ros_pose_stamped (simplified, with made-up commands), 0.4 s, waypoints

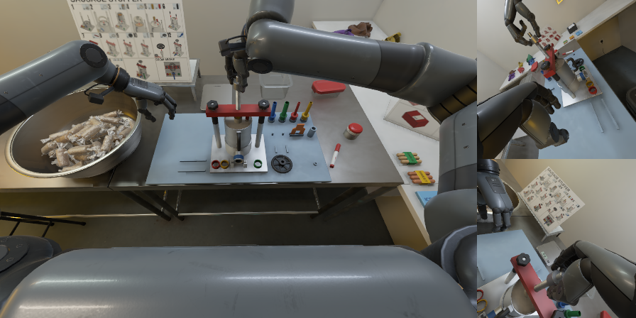R 569 -2 343, 0 -1 -100, 91 42 -1, 28, tips 14 23 124, 25 69 125, 6 66 124, -13 40 61. L 549 257 233, 0 0 -100, -31 95 0, 42, tips 17 -17 123, 26 -77 124, 6 -76 124, -13 -41 66. Base. Head 0 58. Camera 119 -1 652, 52 0 -85, -1 -100 0
right_pose: {position: {x: 0.5693, y: -0.0022, z: 0.3434}, orientation: {x: 0.538, y: 0.843, z: -0.006, w: 0.003}}
right_gripper: {position: 0.0282}
right_thumb: {thumb_x: 0.0139, thumb_y: 0.0229, thumb_z: 0.1236}
right_index: {index_x: 0.0255, index_y: 0.0687, index_z: 0.1253}
right_middle: {middle_x: 0.0056, middle_y: 0.0665, middle_z: 0.1240}
right_ring: {ring_x: -0.0132, ring_y: 0.0402, ring_z: 0.0610}
left_pose: {position: {x: 0.5489, y: 0.2574, z: 0.2330}, orientation: {x: 0.157, y: -0.988, z: 0.001, w: 0.001}}
left_gripper: {position: 0.0423}
left_thumb: {thumb_x: 0.0173, thumb_y: -0.0175, thumb_z: 0.1235}
left_index: {index_x: 0.0262, index_y: -0.0766, index_z: 0.1244}
left_middle: {middle_x: 0.0056, middle_y: -0.0759, middle_z: 0.1245}
left_ring: {ring_x: -0.0131, ring_y: -0.0406, ring_z: 0.0664}
base: {forward: 0.0000, left: 0.0000, turn_left: 0.000}
head: {pan: -0.008, tilt: 1.020}

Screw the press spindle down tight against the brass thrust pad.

right_pose: {position: {x: 0.5690, y: -0.0031, z: 0.3440}, orientation: {x: 0.129, y: 0.992, z: -0.007, w: 0.002}}
right_gripper: {position: 0.0360}
right_thumb: {thumb_x: 0.0159, thumb_y: 0.0209, thumb_z: 0.1236}
right_index: {index_x: 0.0255, index_y: 0.0727, index_z: 0.1243}
right_middle: {middle_x: 0.0056, middle_y: 0.0729, middle_z: 0.1250}
right_ring: {ring_x: -0.0132, ring_y: 0.0401, ring_z: 0.0659}
left_pose: {position: {x: 0.5495, y: 0.2574, z: 0.2328}, orientation: {x: 0.157, y: -0.988, z: 0.000, w: 0.001}}
left_gripper: {position: 0.0421}
left_thumb: {thumb_x: 0.0172, thumb_y: -0.0178, thumb_z: 0.1235}
left_index: {index_x: 0.0265, index_y: -0.0771, index_z: 0.1244}
left_middle: {middle_x: 0.0056, middle_y: -0.0756, middle_z: 0.1244}
left_ring: {ring_x: -0.0133, ring_y: -0.0407, ring_z: 0.0659}
